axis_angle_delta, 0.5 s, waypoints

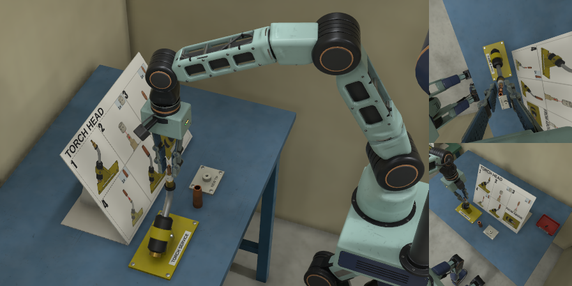R 510 157 1035, 0 0 -100, 100 2 0, 21. Camera -19 1188 2217, 27 -67 -69, -93 -38 0

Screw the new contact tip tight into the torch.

position: 0.0 0.0 0.0; rotation: 0.00 0.00 1.00 64.0
